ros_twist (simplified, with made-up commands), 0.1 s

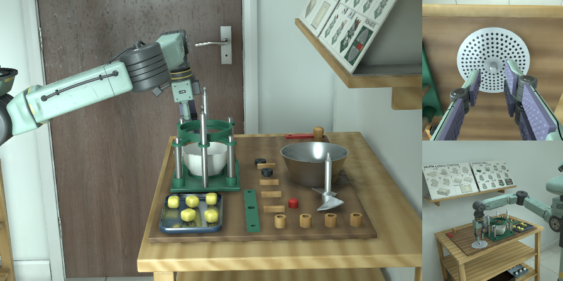R 645 367 76, 14 0 -99, 0 100 0, 30. Base. Camera 741 -1438 589, -2 96 -29, 100 1 -3

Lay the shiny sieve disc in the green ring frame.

twist: {linear: {x: 0.018, y: 0.002, z: -0.092}, angular: {x: 0.00, y: 0.00, z: -0.04}}
gripper: {position: 0.030}
cmd_vel: {linear: {x: 0.000, y: 0.000}, angular: {z: 0.00}}
